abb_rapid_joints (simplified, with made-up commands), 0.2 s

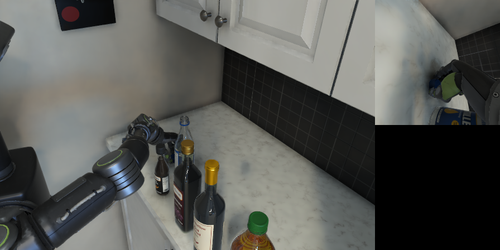R joints 101 -22 69 59 -109 -54 40, 495 288 18, 28 -25 -93, 66 75 0, 26, tips 17 27 113, 26 68 113, 7 70 114, -12 46 62, -26 44 56. Torso joints 787. Camera 281 -575 737, 25 80 -55, 95 -30 0
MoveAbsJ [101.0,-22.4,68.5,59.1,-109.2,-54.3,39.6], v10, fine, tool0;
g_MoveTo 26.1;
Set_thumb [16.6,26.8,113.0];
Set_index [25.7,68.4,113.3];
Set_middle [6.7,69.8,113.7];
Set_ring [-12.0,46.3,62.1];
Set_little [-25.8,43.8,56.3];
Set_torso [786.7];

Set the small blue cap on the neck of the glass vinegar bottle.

g_MoveTo 11.1;
Set_thumb [16.3,32.6,112.2];
Set_index [25.5,66.2,113.6];
Set_middle [6.7,66.0,113.7];
Set_ring [-12.0,46.3,60.5];
Set_little [-25.0,43.9,55.5];
